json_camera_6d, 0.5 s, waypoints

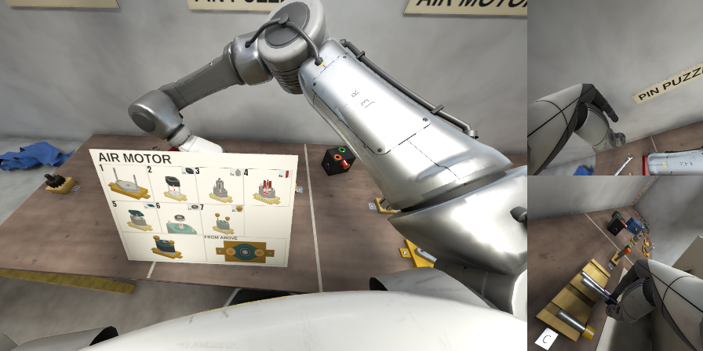R -145 2 553, -1 74 67, 100 4 -3, 4, tips 16 37 134, 17 65 135, 7 48 68, -11 45 61. L -220 -407 242, 0 61 79, 15 78 -61, 13, tips 15 -30 134, 16 -71 135, 7 -47 80, -11 -44 71. Base. Head -9 52. Camera 1366, 0 -61 -79
{"right": {"position": [-0.145, 0.002, 0.553], "rotation": [0.049, -0.674, 0.737, 0.999, 0.043, -0.028], "gripper": 0.004, "thumb": [0.016, 0.037, 0.134], "index": [0.017, 0.065, 0.135], "middle": [0.007, 0.048, 0.068], "ring": [-0.011, 0.045, 0.061]}, "left": {"position": [-0.220, -0.407, 0.242], "rotation": [0.988, -0.120, 0.095, 0.153, 0.780, -0.607], "gripper": 0.013, "thumb": [0.015, -0.030, 0.134], "index": [0.016, -0.071, 0.135], "middle": [0.007, -0.047, 0.080], "ring": [-0.011, -0.044, 0.071]}, "base": [0.000, 0.000, 0.000], "head": [-0.154, 0.907]}

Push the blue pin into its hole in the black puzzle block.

{"right": {"position": [-0.057, -0.044, 0.532], "rotation": [-0.239, -0.648, 0.723, 0.970, -0.188, 0.153], "gripper": 0.000, "thumb": [0.018, 0.052, 0.128], "index": [0.020, 0.049, 0.129], "middle": [0.007, 0.048, 0.069], "ring": [-0.011, 0.046, 0.060]}, "left": {"position": [-0.220, -0.407, 0.242], "rotation": [0.988, -0.119, 0.097, 0.154, 0.780, -0.607], "gripper": 0.012, "thumb": [0.015, -0.031, 0.134], "index": [0.016, -0.071, 0.135], "middle": [0.007, -0.047, 0.081], "ring": [-0.011, -0.043, 0.071]}, "base": [0.000, 0.000, 0.000], "head": [-0.154, 0.904]}
